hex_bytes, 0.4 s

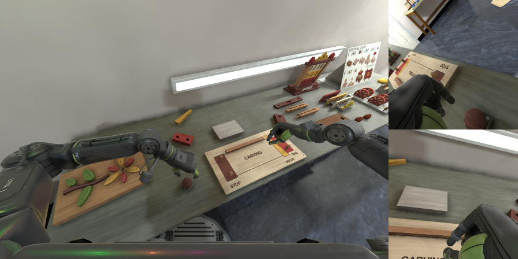R 336 462 339, -38 93 -2, -4 1 100, 0, tips 15 38 124, 16 56 126, 6 43 74, -10 40 66, -21 39 60. L -30 515 205, 4 100 -1, -99 4 14, 35, tips 15 -12 124, 15 -81 125, 7 -44 75, -10 -40 66, -21 -39 59. Base. Head 0 49. Camera 1327, 0 75 66, 100 0 0

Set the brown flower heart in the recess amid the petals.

800800800800800800FFF80080080080080080080080080080080080080080080085D7F988D7F97FA713A40800800800800800800800800800800800800800800800800800800800800
